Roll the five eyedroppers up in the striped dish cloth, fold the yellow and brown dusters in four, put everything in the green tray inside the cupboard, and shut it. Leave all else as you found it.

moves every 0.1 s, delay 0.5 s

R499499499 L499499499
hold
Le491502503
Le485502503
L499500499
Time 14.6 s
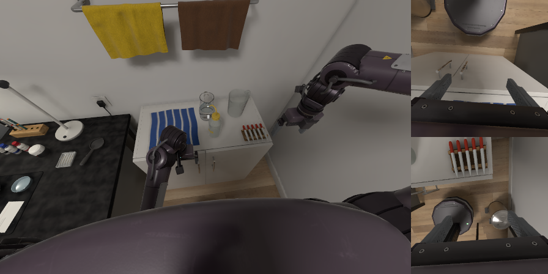C558 R583619331500600500599500511110e618525270 L473649309500600500401500488110e453624227

R499499498
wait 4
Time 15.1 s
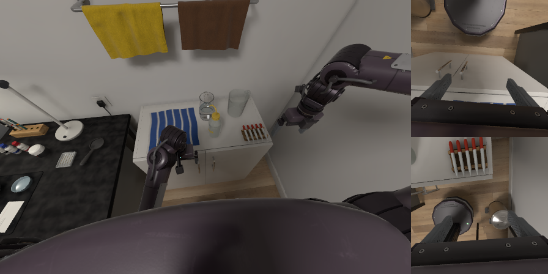C558 R583619331500600500599500511110e618525270 L472648309500600500401500489110e450624227

hold
hold
B502501500
B509505500
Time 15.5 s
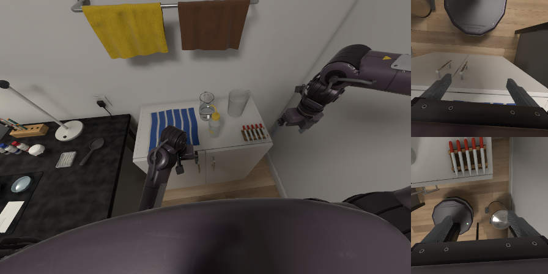C558 R583619330500600500599500511110e618525270 L473649309500600500401500489110e450624227

B520510500
B531516500
B539521500
B544524500
B546524501
B545523501
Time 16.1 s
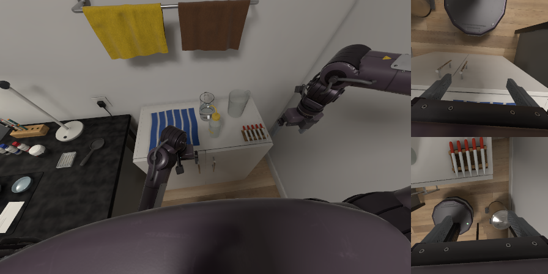C557 R583619331500600500599500511110e617525272 L472648309500600500401500489110e449624229

B540521500
B532517500
B522511500
B511505500
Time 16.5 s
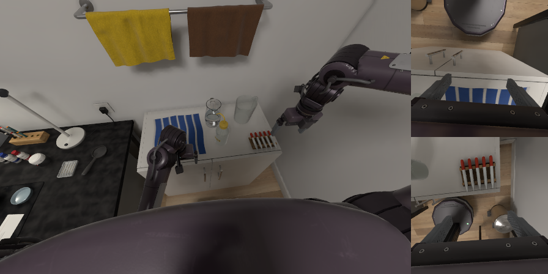C558 R583619331500600500599500511110e616524273 L472649309500600500401500489110e448624230

hold
hold
hold
hold
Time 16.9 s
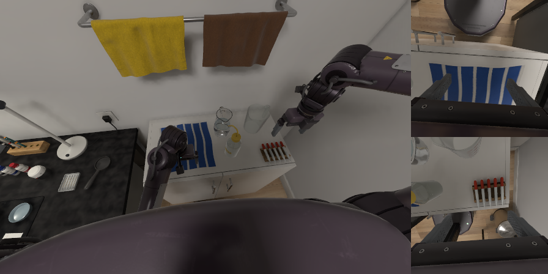C558 R584619330500600500599500511110e619525269 L473649308500600500401500488110e450624226

hold
hold
hold
hold
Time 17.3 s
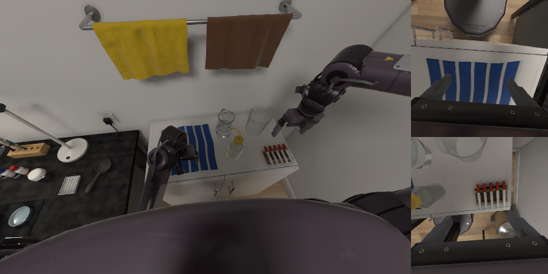C558 R583619330500600500599500511110e619525269 L473648308500600500401500489110e449624227

hold
hold
hold
R502499499500501500500
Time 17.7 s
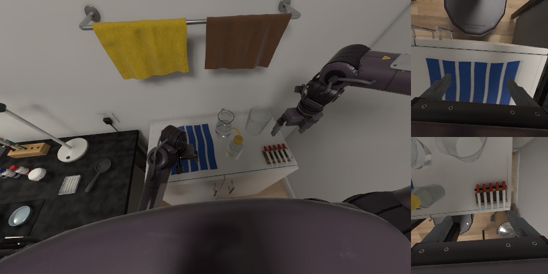C558 R583619330500600500599500511110e618525270 L473649309500600500401500489110e450624227

R506499499501502499500
R511500498501503499500e503501494
R515501497502504499500e504502492
R518502496502505499500e506504489
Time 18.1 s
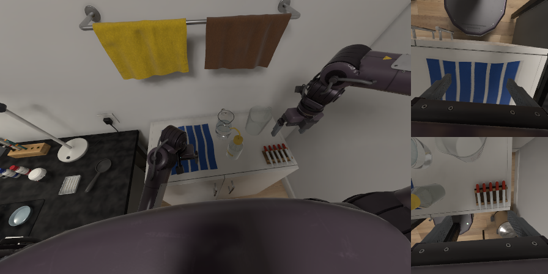C558 R583619330500600500599500511110e618525270 L473649309500600500401500489110e449624228

R520504495501505500500e507506487
R521506494501506500500e507509487
R521508493502507500500e507511486
R519511491501506500500
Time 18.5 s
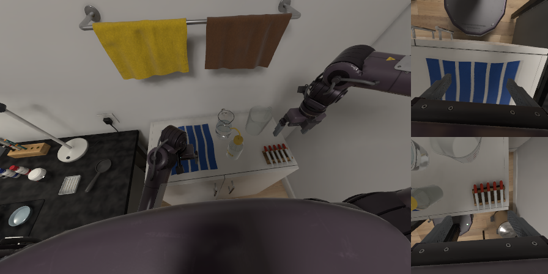C558 R586620330501600500600499508110e619526268 L473649309500600500401500489110e450624227

R515514490501505500500
R512517490500505501500
R508519490500504501500e505522492
R502521491500502501500e505526493
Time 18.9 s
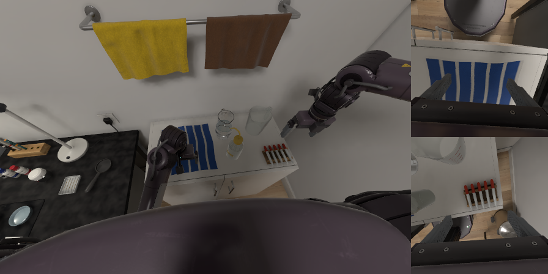C558 R595622329501600503600499500110e622529263 L473649309500600500401500489110e450624227

R496522492499501502500e503528498
R492523494499500502500e502528501
R487523497499498502500e500528503
R483521499499496501500e499527509
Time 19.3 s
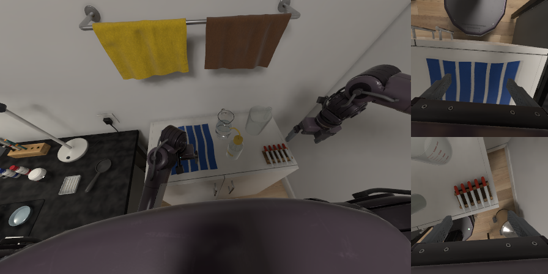C558 R602628326500600504600501492110e625536257 L472649309500600500401500489110e449624228

R482519500499495500500e497525511
R480516503499494500500e496521513
R480514503499493500500e495518514
R482511505500493499500e494514516
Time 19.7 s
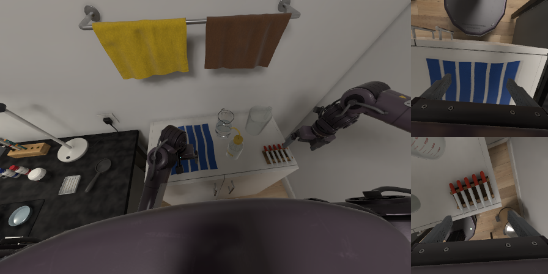C558 R601638323497600503599503490110e627546255 L472648309500600500401500489110e450624228

R484510504500493498500e494512515
R485507505500494498500e494509515
R487505504500495498500e495506513
R490503503501495498500e495505511
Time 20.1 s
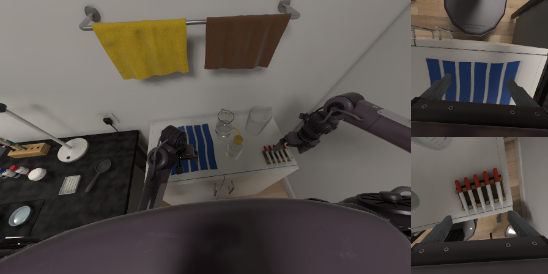C558 R594648323496600500600504497110e626557259 L472649309500600500401500489110e449624227

R492502502500496499500e496505508
R494501502500497499500e497502507
hold
hold
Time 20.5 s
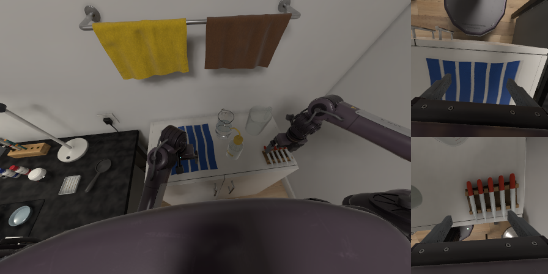C558 R587653326498600499600502507110e623562266 L473649309500600500401500489110e450624227

hold
R499499499
hold
L500499501501501500500
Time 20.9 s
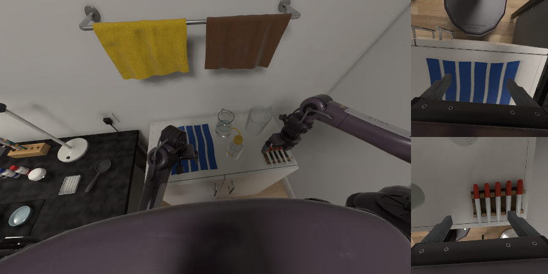C558 R583654328500600500599500514110e622564269 L473649309500600500401500489110e450624227

L501496507504503501500
L503493514508505501500
L506490522511507502500
L509486528514510503500
L513481532517514503500
L517478535520517503500
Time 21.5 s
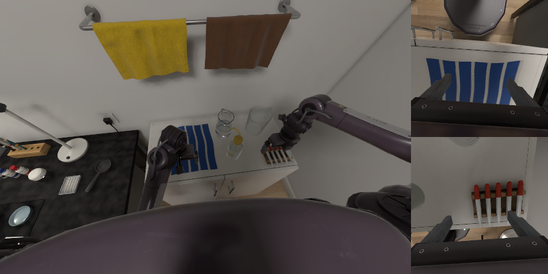C558 R583654328500600500599500514110e622564270 L473649309500600500401500489110e450624228

L522475535522520504500
L525474533522522505500
L528475529522525506500
L529478524521528506500
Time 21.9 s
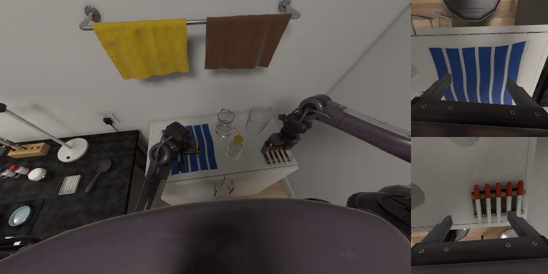C558 R583654328500600500599500514110e622564270 L476644319497599517400497500110e445625233

L528483517519530507500
L525491509516531509500e466475536
L518500503512530510500e465469535
L507510498507529512500e465466530
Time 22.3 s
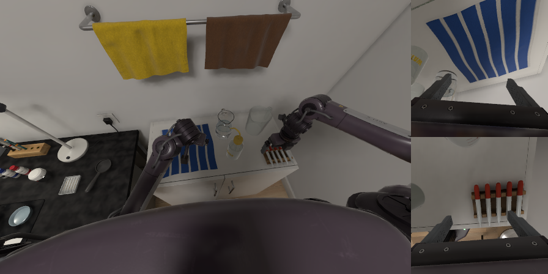C558 R583654328500600500599500514110e622563270 L485634334500588547405486527110e434623246

L494518493503528514500e465462526
L480524490498526515500e465460522
L466528489494522515500e467458517
L453529487491518515500e468456511
